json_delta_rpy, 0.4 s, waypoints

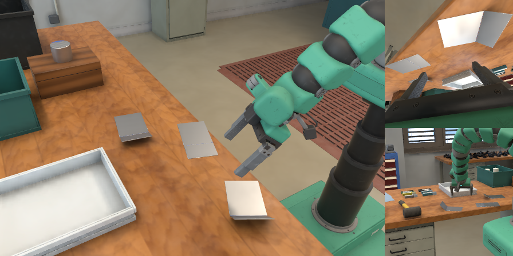R 684 42 97, 52 -24 -82, 43 90 0, 108. Camera 1044 432 555, -42 -67 -61, -86 51 4

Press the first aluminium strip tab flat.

{"arm": {"position": {"x": -0.9, "y": 70.7, "z": -11.3}, "rotation": {"roll": 0.3, "pitch": -0.6, "yaw": -2.7}}}
